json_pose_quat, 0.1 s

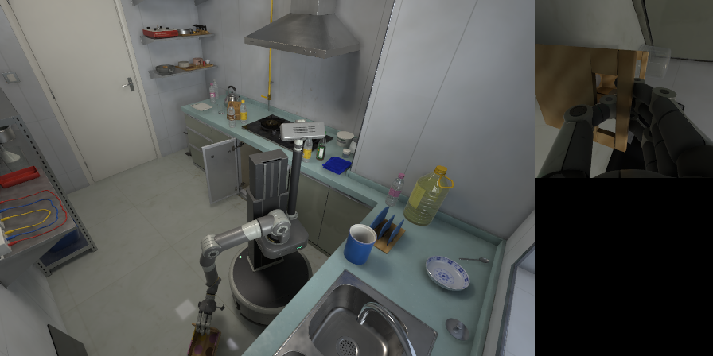R 193 -528 213, 71 -45 -55, 46 -29 84, 0, tips 0 -8 173, 30 -6 174, 0 8 179, -30 -8 173. Base. Camera 959 -483 1859, -74 33 -59, 40 92 2
{"arm": {"position": [0.193, -0.528, 0.213], "rotation": [0.417, 0.771, 0.424, 0.230], "gripper": 0.000, "thumb": [0.000, -0.008, 0.173], "index": [0.030, -0.006, 0.174], "middle": [0.000, 0.008, 0.179], "ring": [-0.030, -0.008, 0.173]}, "base": [0.000, 0.000, 0.000]}

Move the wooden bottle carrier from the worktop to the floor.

{"arm": {"position": [0.176, -0.516, 0.193], "thumb": [0.000, 0.010, 0.163], "index": [0.030, -0.009, 0.172], "middle": [0.000, -0.010, 0.171], "ring": [-0.030, -0.009, 0.172]}, "base": [0.000, 0.000, 0.001]}
